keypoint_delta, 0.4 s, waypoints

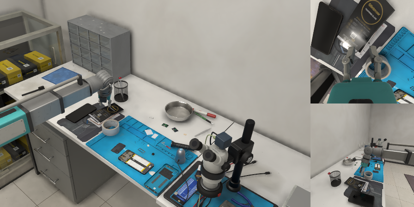R -226 914 1284, -8 94 33, 99 11 -6, 30. Camera 1016, 2 58 82, 100 -3 0

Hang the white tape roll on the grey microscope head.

R489506454521520430519509412
